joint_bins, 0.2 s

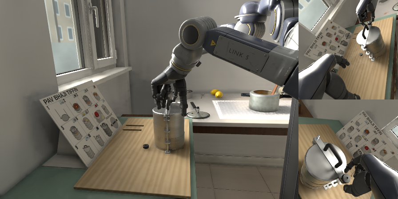R joints 42 89 -110 119 41 -55 71, 434 -77 189, 3 1 -100, 91 41 3, 16, tips 6 25 125, 23 67 126, 6 45 70, -10 41 63, -22 41 56. L joints 82 62 -78 118 79 -77 -15, 401 234 247, 0 0 -100, -71 70 0, 84, tips 15 3 124, 23 -96 125, 7 -97 126, -10 -40 66, -21 -39 60. Torso joints 634. Base. Camera 354 830 429, 18 -95 -25, -98 -18 -5

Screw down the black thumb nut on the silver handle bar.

128 128 128 128 128 128 128 10 126 133 128 130 124 128 128 128 128 128 128 128 128 128 128 128 128 128 128 128 128 128 223 128 128 128 128 128 128 128 128 128 128 128 128 128 128 128 128 128 128 128
